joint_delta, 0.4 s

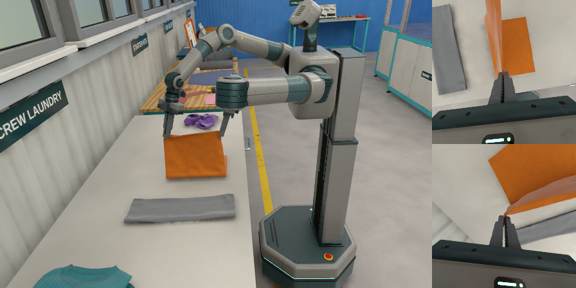R joints 118 -16 -147 63 150 -42 173, 735 146 1022, 24 17 -96, -80 59 -10, 6. L joints 104 41 -103 141 75 -80 102, 471 150 1023, 31 -6 -95, -2 -100 6, 3. Torso joints 739. Base. Camera 400 1448 1632, 7 -89 -46, -100 -4 -6

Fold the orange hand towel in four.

R478563512572439573486501 L486362468457493449598497 T499 B500500500
